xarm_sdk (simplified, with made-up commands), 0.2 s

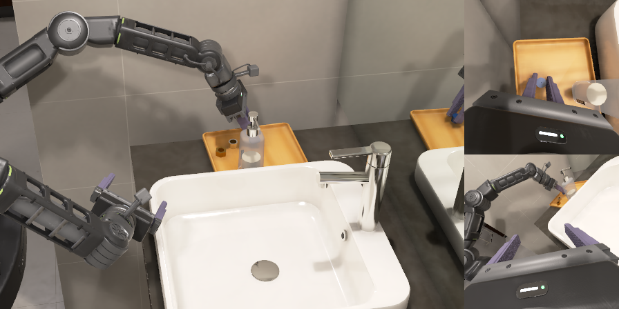R 430 -105 193, 27 89 -36, 82 -41 -39, 110. L 764 262 34, 45 -11 -89, -25 -97 0, 22. Camera 383 -1317 1247, 16 77 -62, 98 -18 2
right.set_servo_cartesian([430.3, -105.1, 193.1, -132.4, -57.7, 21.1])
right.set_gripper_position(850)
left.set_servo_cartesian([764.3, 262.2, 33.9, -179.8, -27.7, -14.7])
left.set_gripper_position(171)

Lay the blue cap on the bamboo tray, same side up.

right.set_servo_cartesian([430.6, -105.1, 193.0, -132.4, -57.7, 21.1])
left.set_servo_cartesian([764.4, 262.3, 25.9, -179.8, -27.8, -14.6])
left.set_gripper_position(4)
